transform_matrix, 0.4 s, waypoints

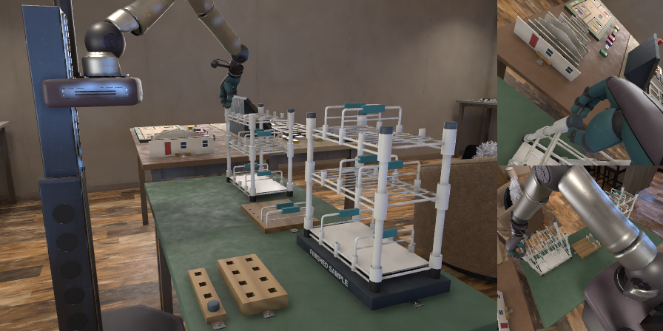R 538 358 357, 1 0 -100, -12 99 0, 21, tips 15 28 124, 24 63 126, 7 65 125, -10 43 56, -22 42 51. Base. Camera 83 -1282 481, 31 92 -23, 95 -32 -1
matrix: -0.993 -0.122 0.005 0.538 -0.122 0.993 0.002 0.358 -0.005 0.001 -1.000 0.357; gripper: 0.021; thumb: 0.015 0.028 0.124; index: 0.024 0.063 0.126; middle: 0.007 0.065 0.125; ring: -0.010 0.043 0.056; little: -0.022 0.042 0.051
base: 0.000 0.000 0.000

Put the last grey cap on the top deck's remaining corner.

matrix: -0.997 -0.079 0.004 0.530 -0.079 0.997 0.001 0.334 -0.004 0.001 -1.000 0.387; gripper: 0.037; thumb: 0.015 0.021 0.124; index: 0.024 0.073 0.125; middle: 0.007 0.072 0.125; ring: -0.010 0.041 0.063; little: -0.021 0.039 0.058
